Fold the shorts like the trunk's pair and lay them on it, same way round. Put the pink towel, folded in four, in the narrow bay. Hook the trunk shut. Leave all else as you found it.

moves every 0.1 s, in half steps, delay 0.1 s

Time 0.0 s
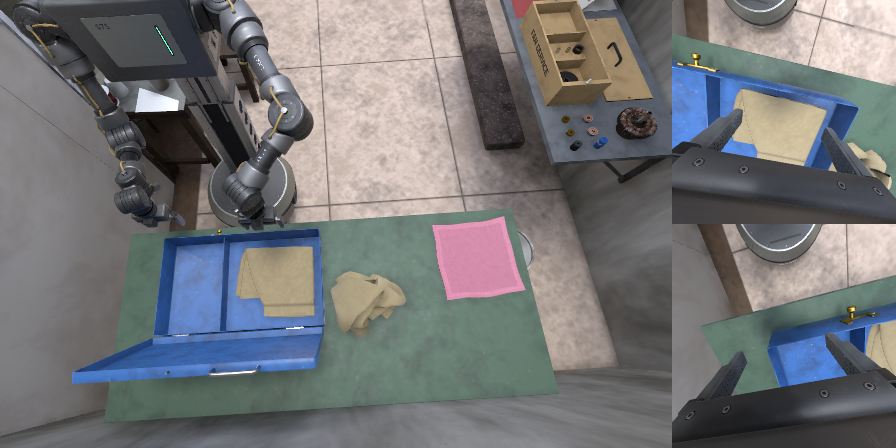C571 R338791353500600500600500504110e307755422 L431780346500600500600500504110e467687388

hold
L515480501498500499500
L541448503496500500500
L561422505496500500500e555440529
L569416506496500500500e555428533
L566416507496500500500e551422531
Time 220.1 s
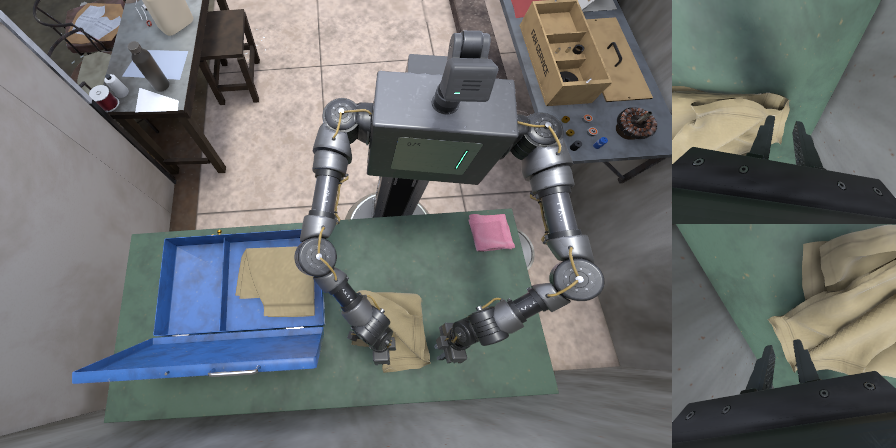C571 R533804242518594473502527596027e481716302 L579804243481594472505472404027e640710285

R492450584517518511500 L548450577515498492500
R494452585519518512500 L548452577518498491500
R495450583519518512500e503456495 L548452577518498491500
R497450584519518512500 L549450575518496491500
R495454579517518511500 L548454572515496492500
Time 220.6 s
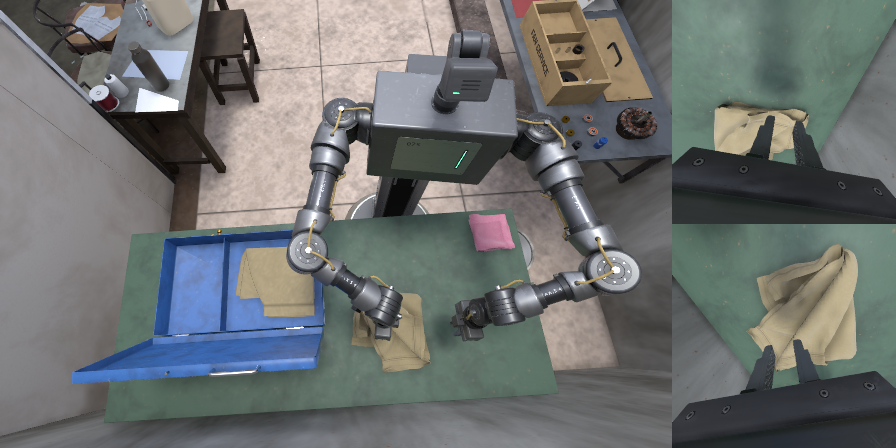C571 R531792263506599484515515598027e477706302 L591792262488598484505484401027e652698287

R495472554511512508500e515436497 L529470549e523480508
R497490523 L511488522505500498500e507484504
Le496492500
hold
hold
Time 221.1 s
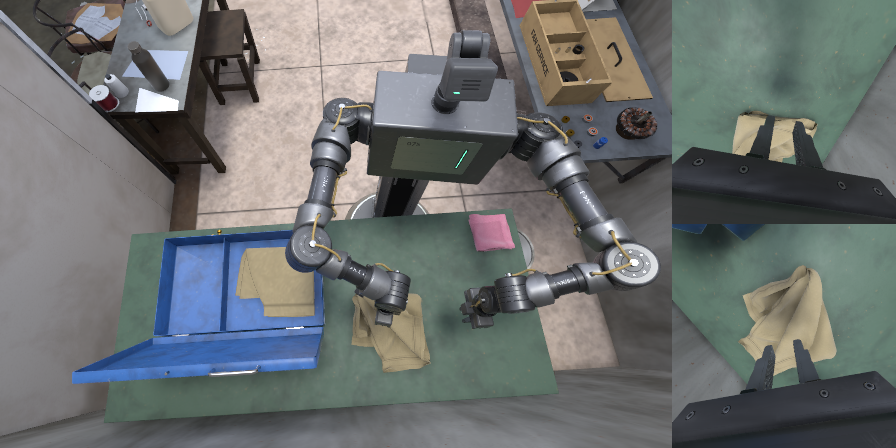C571 R531787272500599490522510597027e479696301 L596787270490599489506490401027e657692288

hold
hold
R503500504
L499500502
hold
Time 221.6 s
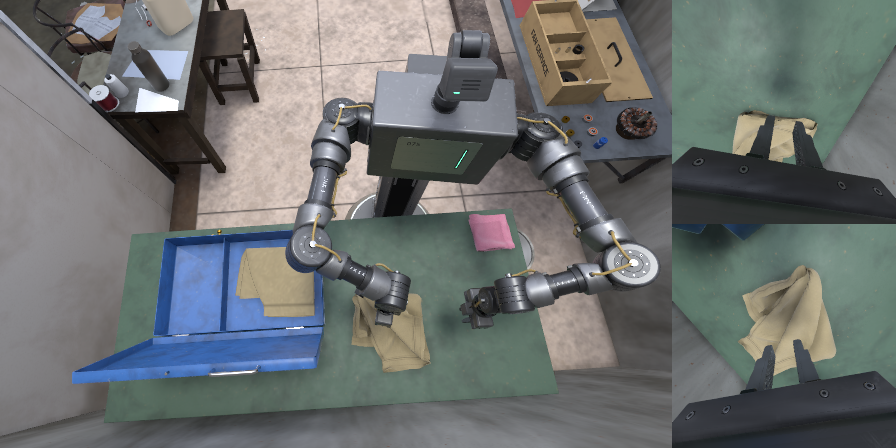C571 R531787272500599490522510597027e479696301 L596787270490599490506490401027e657692288

hold
R499498502
hold
R514506503502508496523 L507504508502498501540
R538522504503520490500 L518512521504494505540
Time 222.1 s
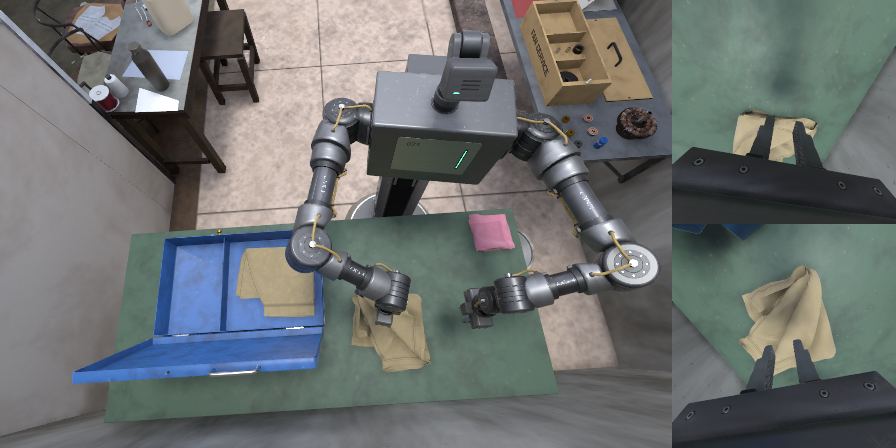C571 R531787272500599490522510597027e479696301 L596787271490599490506490401027e657692288

R560534506506528485500 L528518533507490508540
R567538506504532484500 L533520537506488510540
R571538507505534482500 L533520537506488510540
R568536508505534482500 L530520538508488511531
R566536507505532482500e527544500 L528518537508488511500
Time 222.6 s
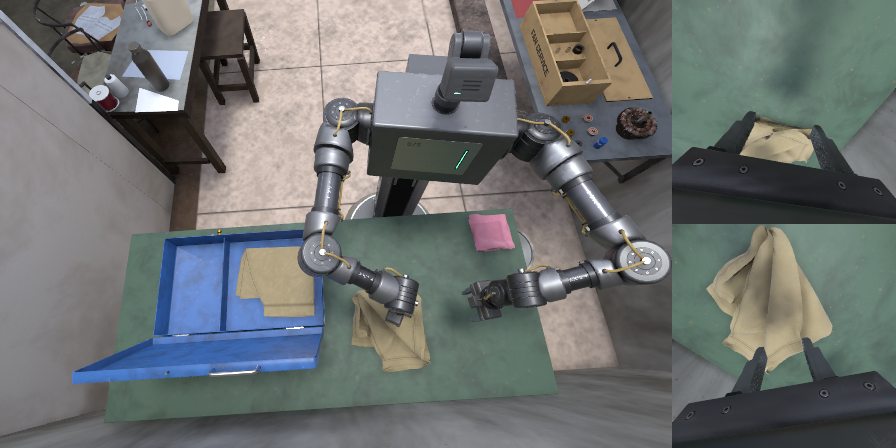C571 R546795274511599493547501589050e485706300 L603791278484599494516496401084e667697292

R567536506505532482500e529542501 L530518538509488509500
R567536506505534482500 L531518536507490508500
R567536506504534484500 L531520536507490508500
R552528504503526486500 L524516528505492507500
R528516503 L512508515504494505500
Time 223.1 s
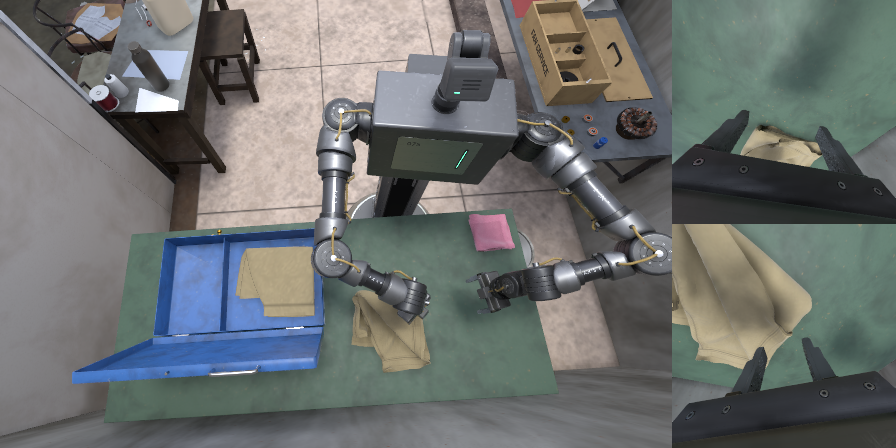C571 R563804275523597492569490572050e492717301 L610796288477597498525504403093e680702299

L502502505
R498498499500500500500
hold
hold
hold
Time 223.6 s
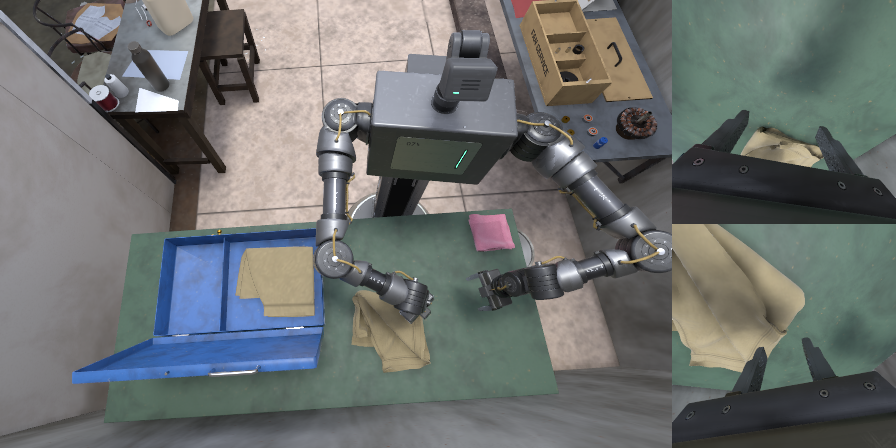C571 R564805275525596491571488569050e493720301 L611797289476597499527506404093e683704301

R499500502
hold
L499500497
R500500500
hold
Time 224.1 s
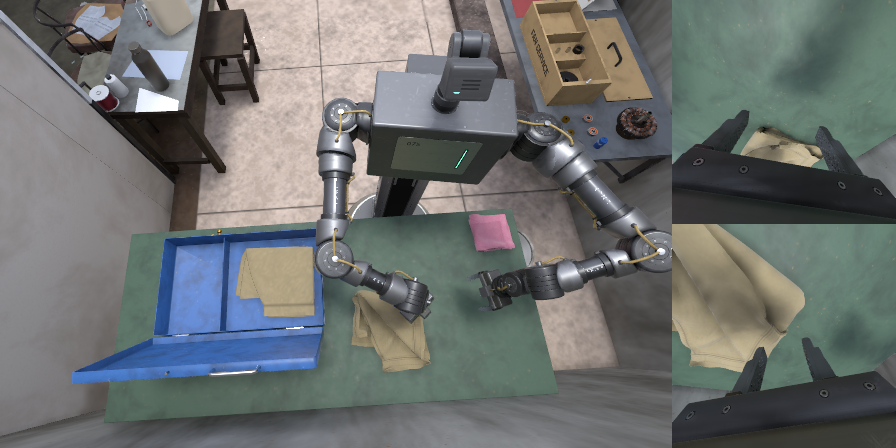C571 R564805275525596491571488569050e493720301 L611797288476597499527506404093e683704301

hold
hold
R505526494494500503500
R511554488487500507500
R515570485485500508500
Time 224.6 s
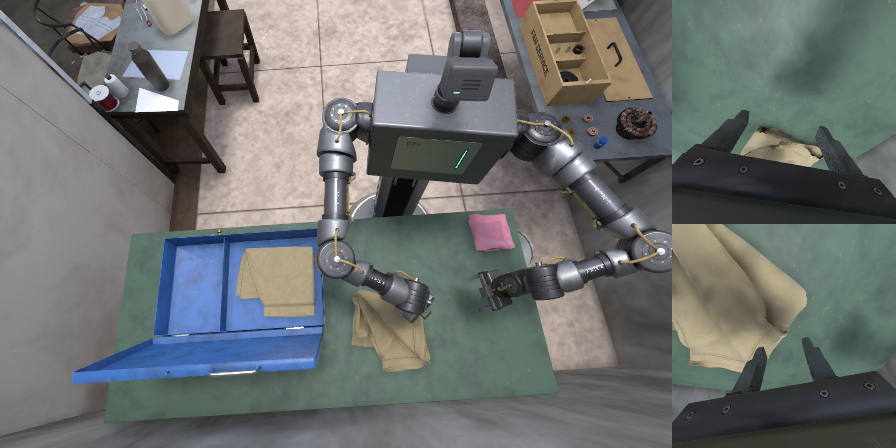C571 R565809274523597489571491570050e494721302 L611797288476597499527506404093e683704301

R515566485485502508500
R509552491488502505500
R503540495e515518506
R498532499 L499498502
R500528500
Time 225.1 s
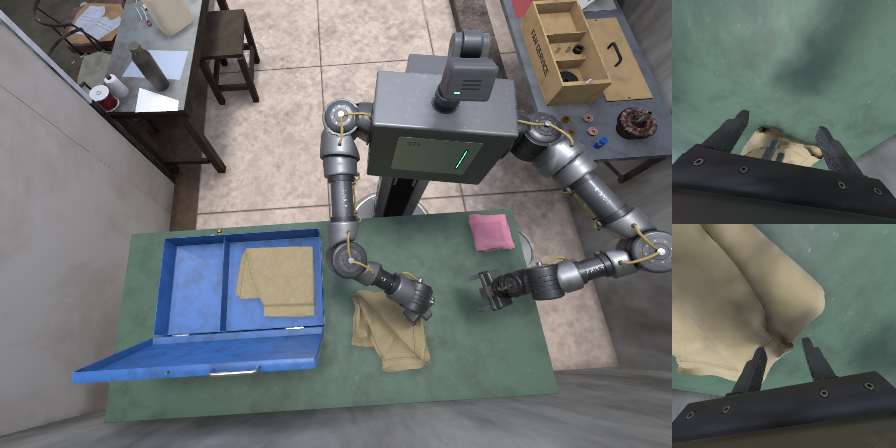C571 R567823272519596480572500570050e502730304 L611797289476597499527506404093e683704301

R500518500
hold
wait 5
R498500499 L500500500
hold
hold
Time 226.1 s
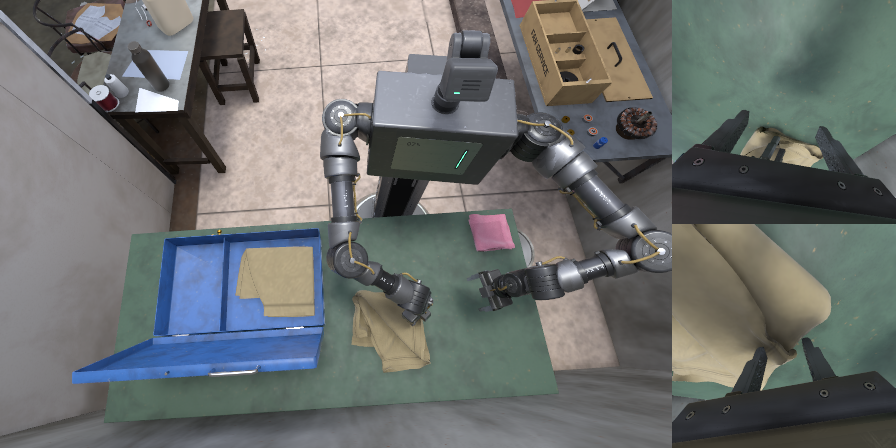C571 R567826271519596480572500570050e502732304 L611797288476597499527506404093e683704301

hold
R500498500500500500460
R500498500500500500460
R500500500500500500460
R500500500500500500490
R500500500500500500490
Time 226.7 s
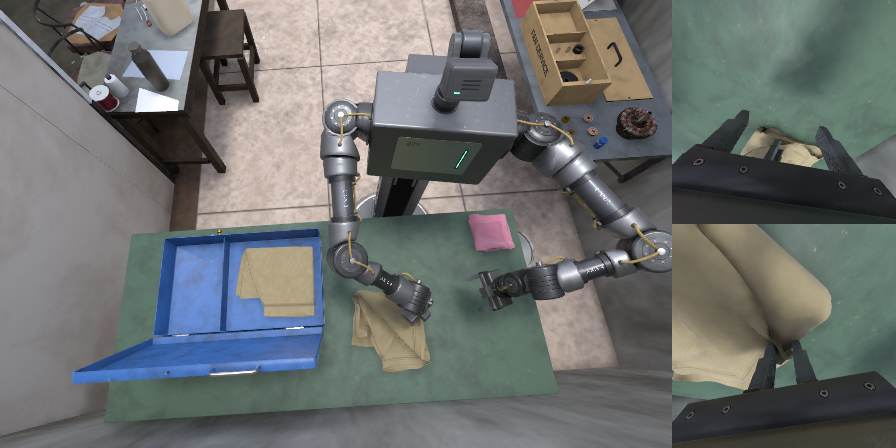C571 R567826271519596480572500569027e502731304 L611797288476597499527506404093e683704301

R500500500500500500490
R500500500500500500490
R499500502500500500494
R499500502500500500493
R500500500
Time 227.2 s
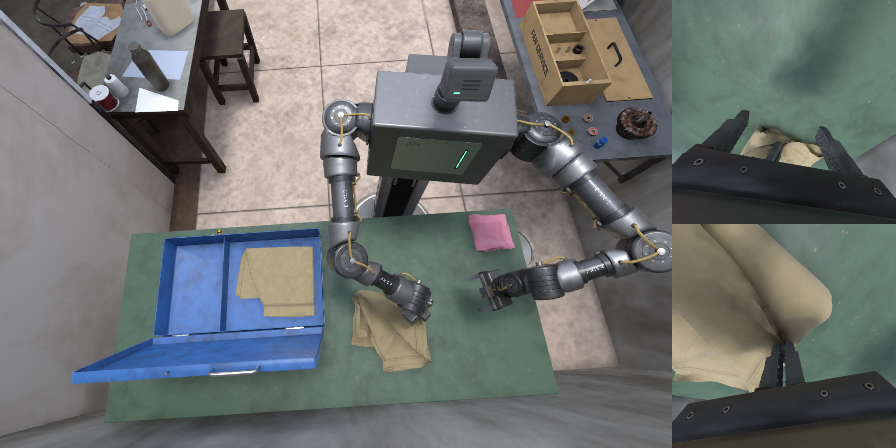C571 R567826271519596480572500569005e502732304 L611797288476597499527506404093e683704301

hold
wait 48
R492480494
R487462486
R482450479
R482452479
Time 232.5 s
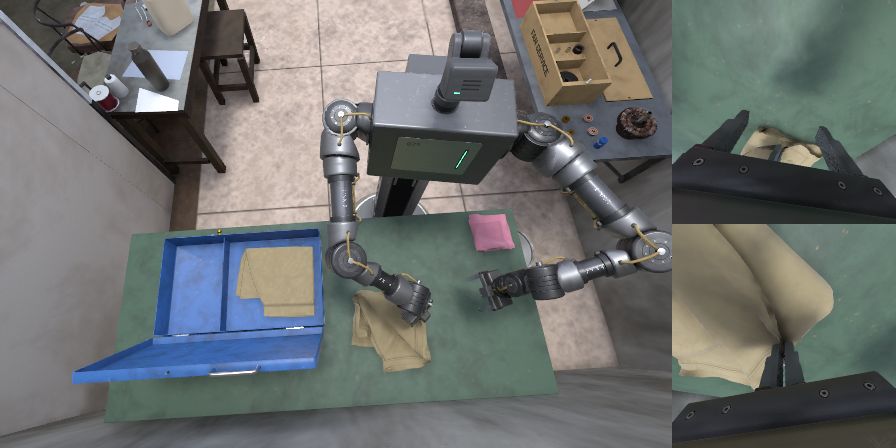C571 R565821270519596480572500569005e500728303 L611797288476597499527506404093e683704301

R481452481
R480454478
R475462471
R469470464
R463474458e482472495
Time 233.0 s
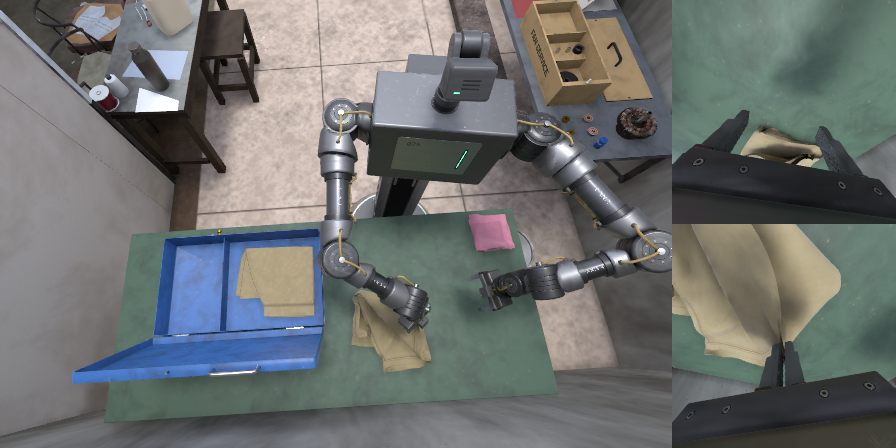C571 R561811264519596480572500570005e496722302 L611797289476597499527506404093e683704301

R460476459e485472494
R461474457
R463478458
R465494459496500503500
R467514460493502505500
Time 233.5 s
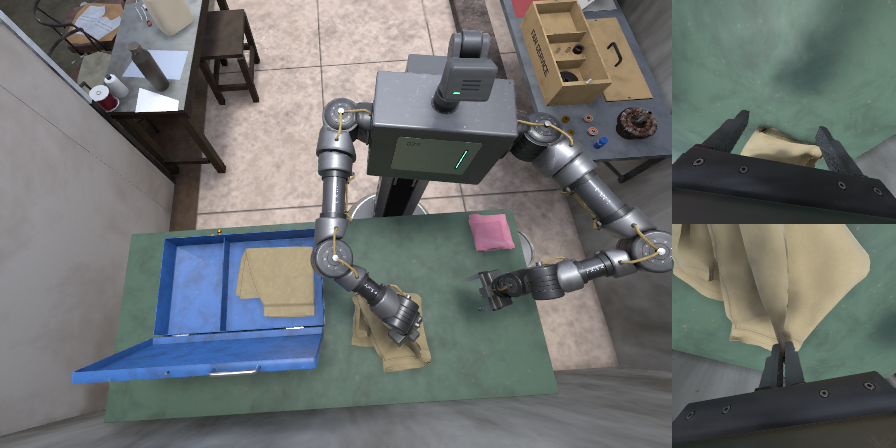C571 R551804253519596480572500570005e492716301 L611797289476597499527506404093e683704301

R468528461492502507500
R468530461491504509500
R468528461489504508500
R467528463490504506500
R474534468494502503500
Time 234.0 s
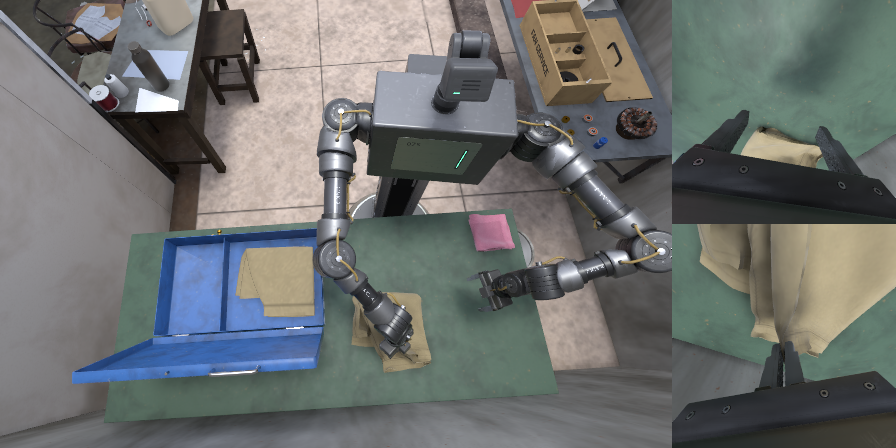C571 R543810244513596474573509568005e494719301 L611797288476597499527506404093e683704301

R479542476
R482546477
R482546477
R482546477
R482544479
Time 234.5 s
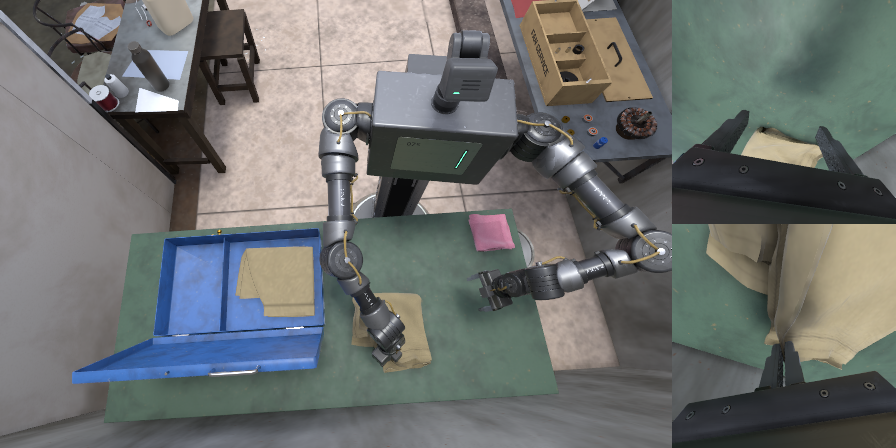C571 R538820237511595471573512567005e499726303 L611797288476597499527506404093e683704301

R489528486
hold
hold
hold
hold
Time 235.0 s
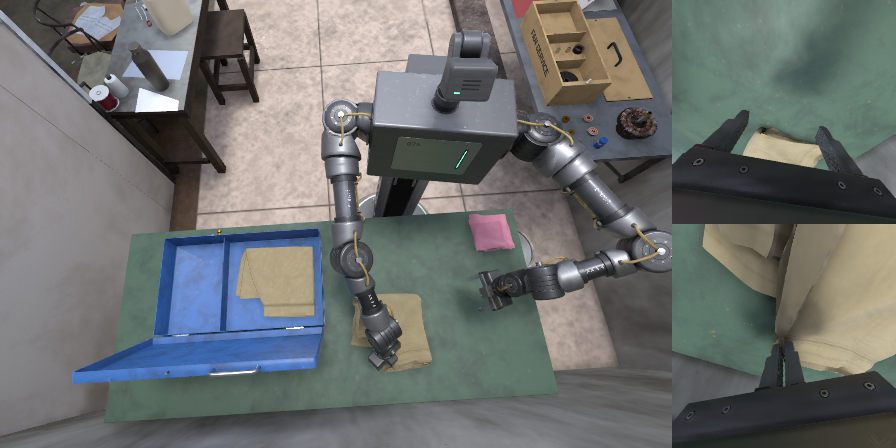C571 R535826234511595471573512567005e505731304 L611797289476597499527506404093e683704301

hold
hold
hold
R500500500500500500517
hold
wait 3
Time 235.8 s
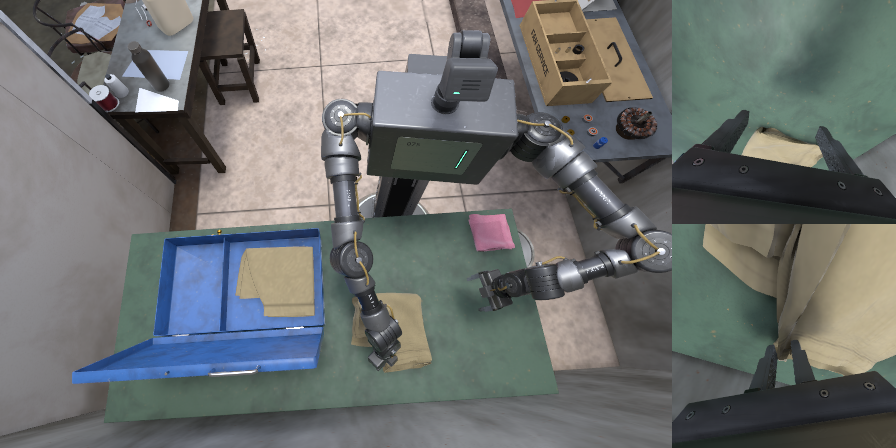C571 R535826234511595471573512567022e505731304 L611797288476597499527506404093e683704301

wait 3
R489500490
R479500480
R471502474e551516511
R472498476e553518514
R482478486e500490496
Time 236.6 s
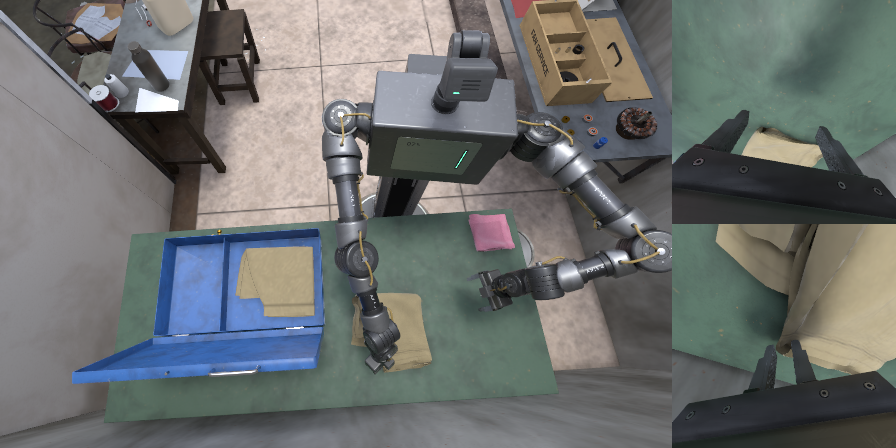C571 R532827231511595471573512567022e510733305 L611797288476597499527506404093e683704301

R493456496e442458477
R495440502
R495432506
R496430525502500501500
R501436559506502501500
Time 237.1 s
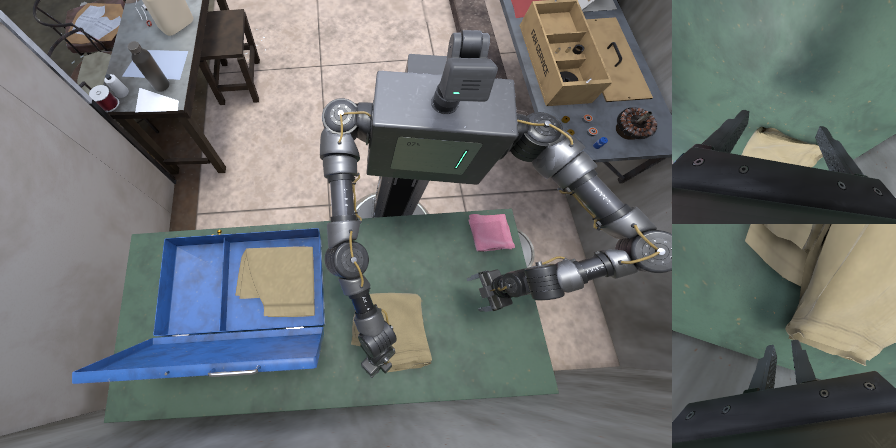C571 R529816230511595471574512567022e500724302 L611797288476597499527506404093e683704301

R500442586511504501500
R499444597511504501500
R498446598511504501500
R499446601511504501500e448460505
R500446599512506502500e462458503
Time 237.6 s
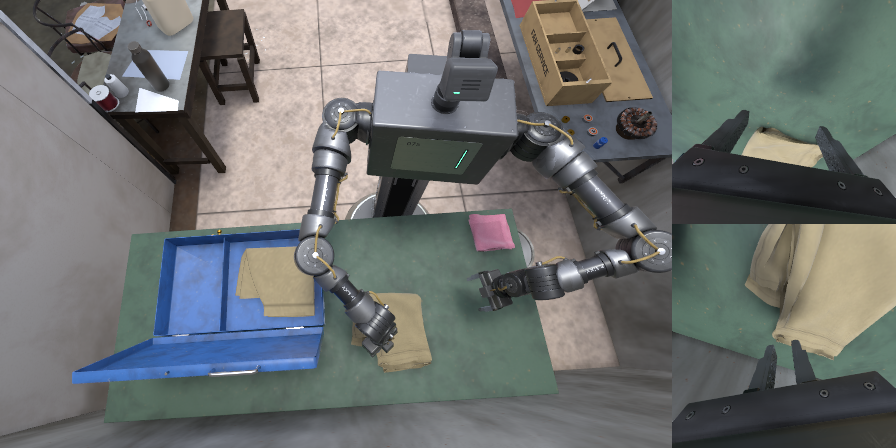C571 R529801249509597476575509565022e479714302 L611797289476597499527506404093e683704301

R502448600512506502500e471460503
R502448600512506502500e478446502
R501446602512504502500e486424502 Le500500500
R498448603512504502500e489416503
R498448603512506502500e497418505
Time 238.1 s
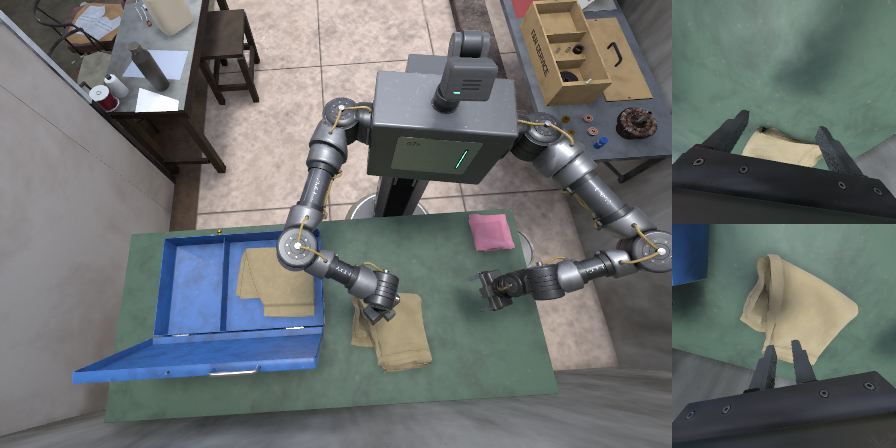C571 R530787273507598484578505562022e471701304 L611797288476597499527506404093e683704301

R500458583512506504500
R500476547
hold
R499502502503500499500
R500502500
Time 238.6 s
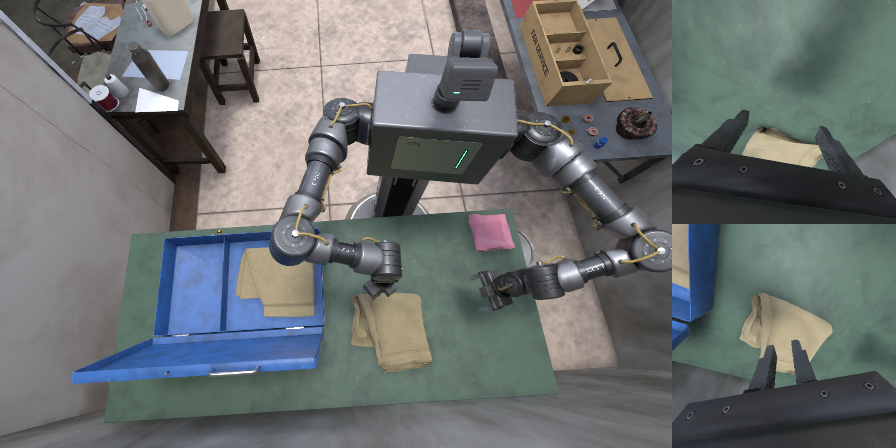C571 R530779289505599490580502560022e470689304 L611797289476597499527506404093e683704301

R500502500500498500540 L496500500500502500497
R498516499498488499540 L473504500496504500500
R496532495496476498540 L445510496492506498500e443504466
R490544493496468498540 L425514493491506495500
R487546491496466498539 L420516490491506495500
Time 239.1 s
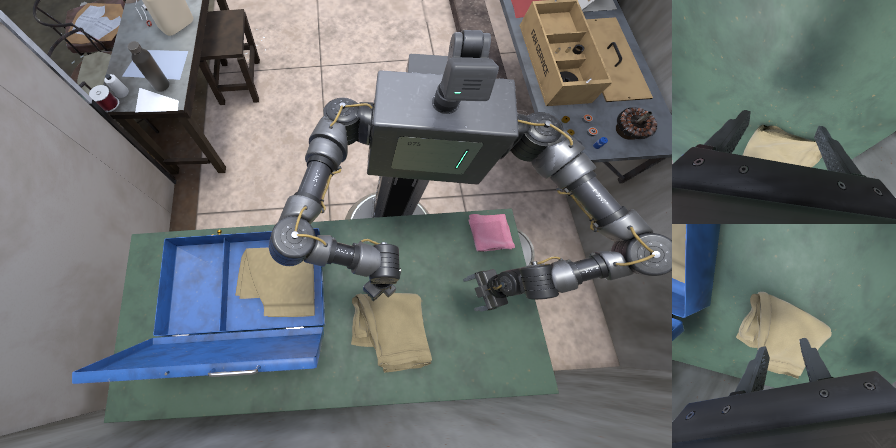C571 R530782289507599489575502566051e469691305 L607798288476597497524503403090e678705298

R489546492495466497500 L421516491491506495500
R493544492495466497500 L425514493490508497500
R494544495494466499500 L425512493490508497500
R492542494494468499500 L425514493491508495500
R490544493495468497500 L423514492491506495500e407510479
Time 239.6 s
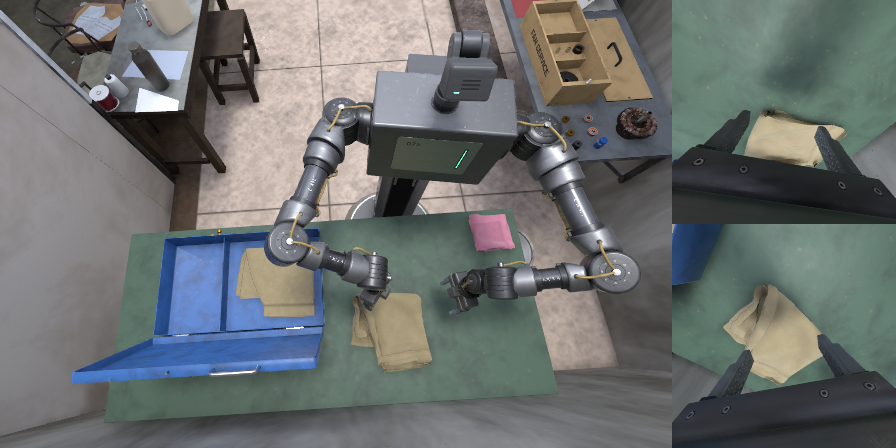C571 R527793287511599488552504585090e465700306 L587801286479597491518495402090e657708289

R490544493495466497500 L423516492491506495500e410506482
R494546495495464497500 L439524495
R499546497494464499500 L458532498
R501548498493464501500e501528503 L471540499499502502500
R503550499493462501500e501526503 L474542498
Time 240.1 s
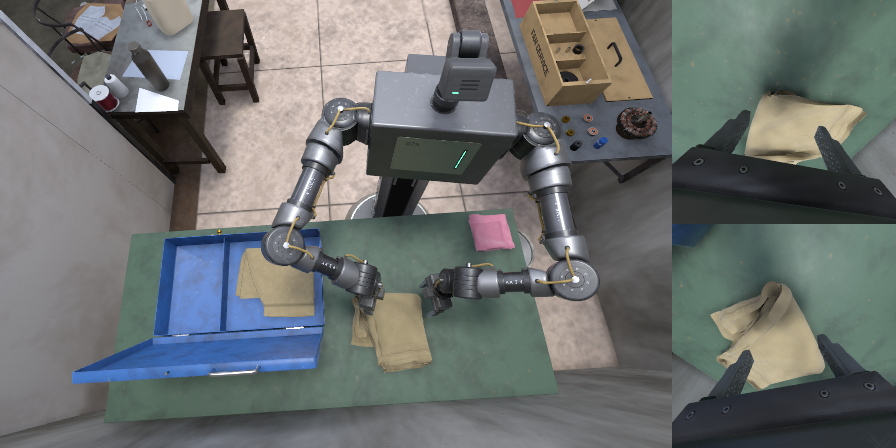C571 R525805285517598488524508597090e462708307 L570807284482597487514489402090e638712285

R501550498494462499500e501526503 L474542498
R498548499494464499500 L471538499
R498530499494476499500 L479526501
R500512500
hold
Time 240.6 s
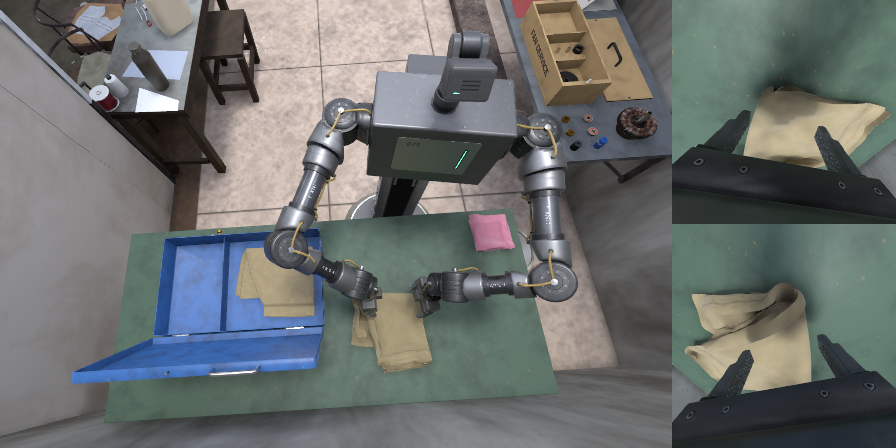C571 R525816285520597488495513599090e462714308 L564816284481597486513489402090e631720286

hold
hold
R512514499 L502516501
R523528499 L504534502
R531536500 L507544504
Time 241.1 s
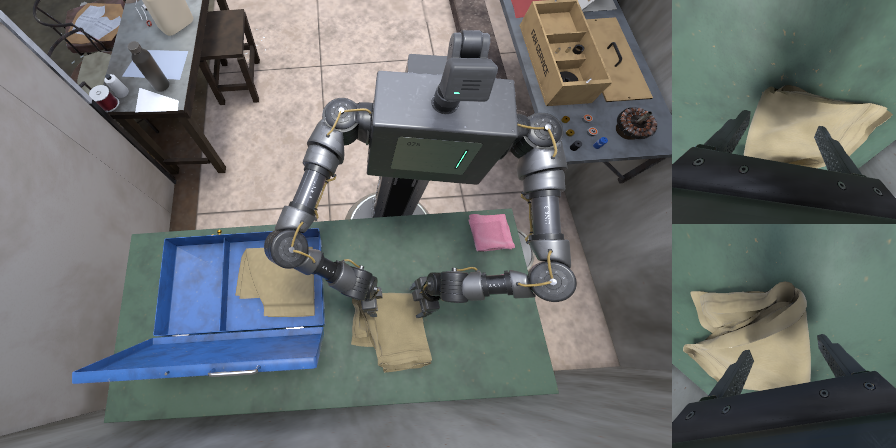C571 R526817285520597488494514599090e463715308 L564818284481597486513489402090e631721286

R532538499 L508542502
R521546499 L505540503
R506550501 L501536503e490520506
R490536502 L497524501e491512504
R482514500 L496510500
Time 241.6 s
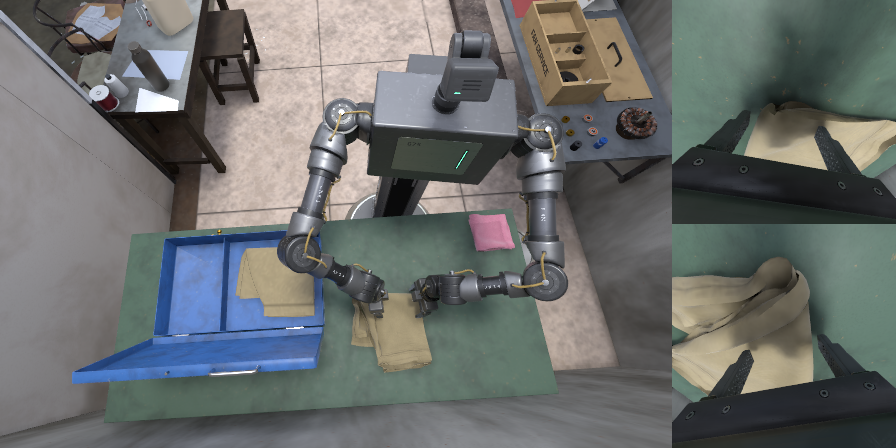C571 R531829285520597488494513599090e469725308 L565829285481597486513489402090e631728288

R477502497500500500500
R478500500 L499502502
R478500500 L497502501
R478502500 L497504501
R485510499 L497512501
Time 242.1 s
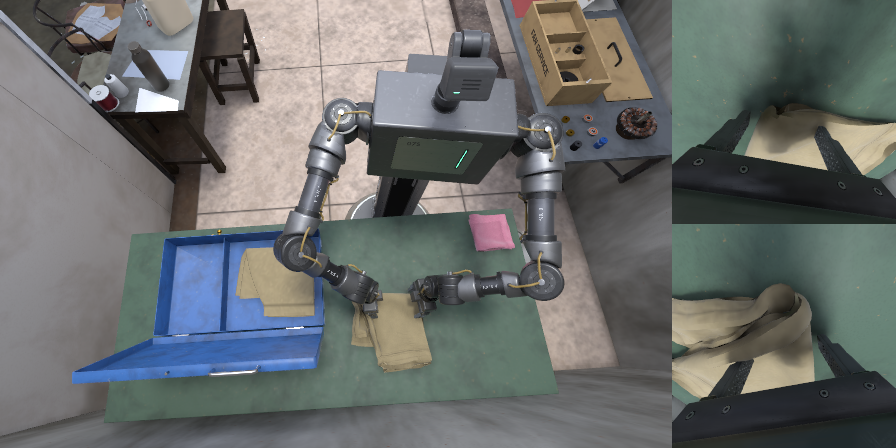C571 R526830284520597488494513599090e465725309 L565830285481597486513489402090e630729289

R494516499 L500520500
R500514500 L500518500
hold
hold
R501506489494502499460e501498498 L502506488492498498460
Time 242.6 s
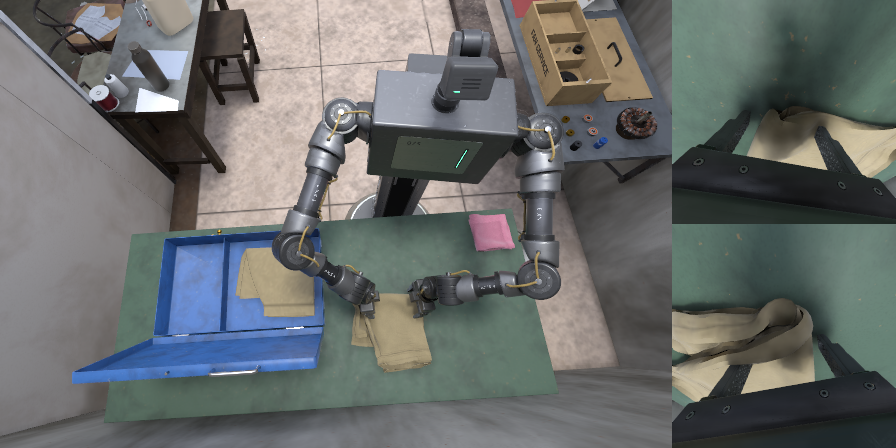C571 R525832284520597488494513599090e465726310 L564832285480597487513489401090e630731289

R500506478488504498460e500502500 L503506477486496497460
R501506467482504500460e499506502 L502508465480496499460
R502508461482504500460 L502510456480496499460
R504508457480504499490 L503510450480496499490
R502506456481504497490 L503510454480496499490
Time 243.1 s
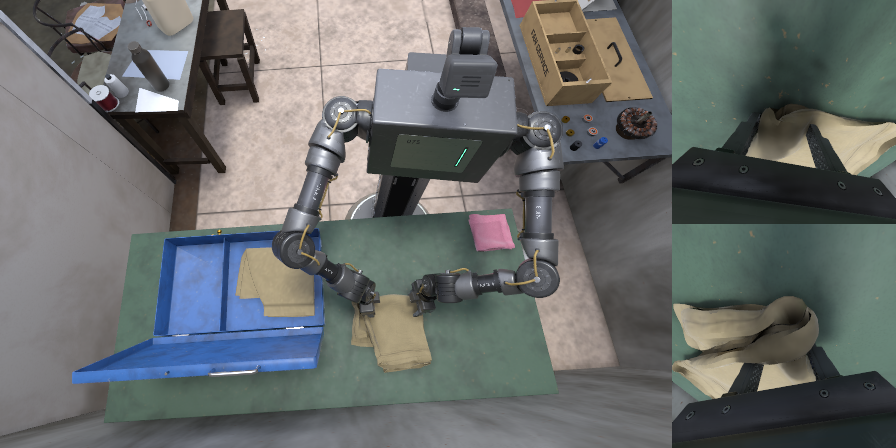C571 R525832280520596479496523597047e465727310 L565832281482596477515480403051e629731289

R501506476488502498490 L501510467484496501490
R500510487494502499490 L500512478489496499490
R501508489496500498490 L498510486496498500490
R501508498500500500490 L498510486496498500490
R500510500500500500490 L499510488495498502490
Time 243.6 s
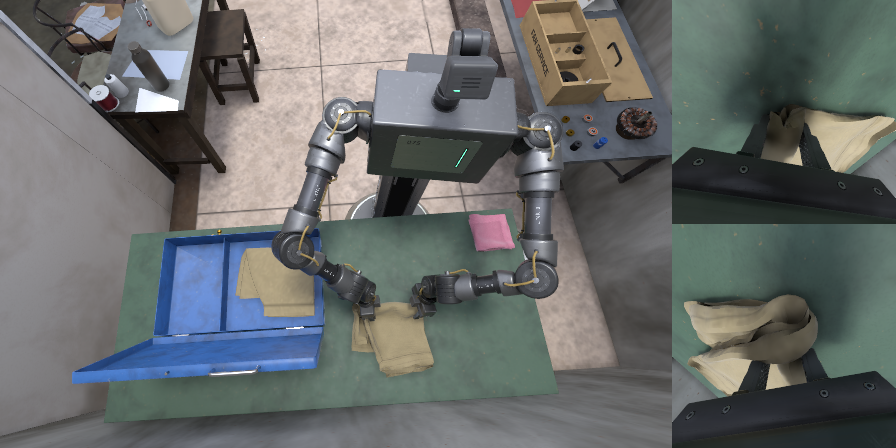C571 R525832275520594471498530595039e464727310 L565832277483594472516474405040e629731289

R500508496500500500490
R499506497501500498490 L500508496497500501490
R498506499500500500490 L500508496498500499490
R498506499502500501490 L500510496498500499490
L499508497500500500490
